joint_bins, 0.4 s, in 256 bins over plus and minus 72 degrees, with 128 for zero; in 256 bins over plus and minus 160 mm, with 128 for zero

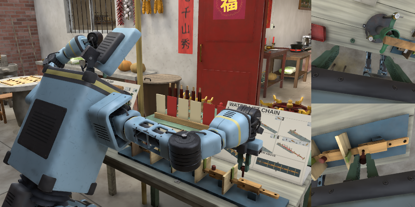R joints 139 103 -98 96 87 -98 -8, 332 -652 111, 0 0 -100, 1 -100 0, 15. L joints 160 54 -84 109 -55 115 -115, 389 270 368, 0 0 -100, 0 -100 0, 110. Torso joints 325. Base. Camera -585 -997 648, 73 62 -29, 64 -76 -2

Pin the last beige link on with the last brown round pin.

126 129 126 129 128 132 128 0 128 128 128 128 128 128 128 255 128 128 128 128
